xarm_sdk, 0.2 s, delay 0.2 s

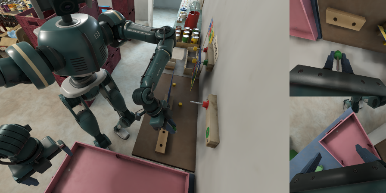R 355 -367 182, 0 0 -100, 0 100 0, 110. L 576 33 155, 55 26 -79, -43 90 0, 22. Base. Camera 684 -270 706, -43 49 -76, 76 65 0
right.set_servo_cartesian([355.1, -367.5, 182.0, -180.0, 0.0, -180.0])
right.set_gripper_position(850)
left.set_servo_cartesian([576.1, 33.1, 154.6, 180.0, 37.6, -154.8])
left.set_gripper_position(174)
base.move(0.0, 0.0, 0.0)

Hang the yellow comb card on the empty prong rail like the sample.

right.set_servo_cartesian([355.2, -367.5, 182.0, -180.0, 0.0, -180.0])
left.set_servo_cartesian([594.0, 23.7, 188.4, 179.8, 54.7, -154.9])
left.set_gripper_position(0)
base.move(0.1, 0.0, 0.0)
